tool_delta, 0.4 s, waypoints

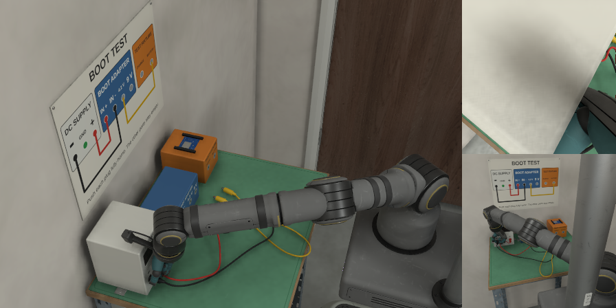R -176 1027 715, -35 84 -40, 25 50 83, 0, tips 15 30 90, 15 49 92, 5 38 52. Base. Camera 1061, -1 67 74, 100 1 0

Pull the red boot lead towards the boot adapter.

R501501501500499499509t500493500i499507499m500499508 B500500500
